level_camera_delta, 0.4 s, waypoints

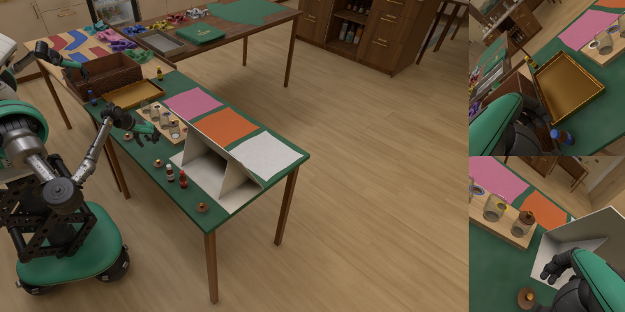R -351 839 956, 0 100 0, 83 0 56, 36, tips 15 21 124, 23 72 126, 6 72 125, -10 40 66, -22 40 59. L -776 800 1373, -1 100 1, -75 0 -67, 41, tips 15 -19 124, 21 -75 125, 4 -75 125, -12 -76 122, -27 -78 110. Base. Camera 1792, 1 69 72, 100 -2 0

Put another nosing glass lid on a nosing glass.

R527573495500504500501t500500500i500500500r500500499l500500500 L500500500500500500501t501501500i500501500m500500500r500500500l500500500 B500500500
